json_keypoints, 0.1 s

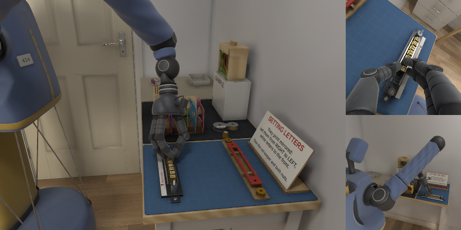R 739 -331 49, 8 -50 -86, -80 -55 25, 7, tips 0 -16 177, 15 9 177, -15 17 179. Base. Camera 792 -1012 481, -6 91 -41, 100 7 0
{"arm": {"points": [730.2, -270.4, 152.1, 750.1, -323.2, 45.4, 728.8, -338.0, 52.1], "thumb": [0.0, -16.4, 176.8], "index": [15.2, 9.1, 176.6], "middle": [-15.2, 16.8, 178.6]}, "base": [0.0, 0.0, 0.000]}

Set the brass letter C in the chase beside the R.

{"arm": {"points": [729.9, -270.5, 149.5, 747.2, -325.1, 43.7, 731.3, -336.2, 48.6], "thumb": [0.0, -12.6, 175.4], "index": [15.2, 9.9, 177.5], "middle": [-15.2, 10.8, 176.6]}, "base": [0.1, 0.1, 0.000]}
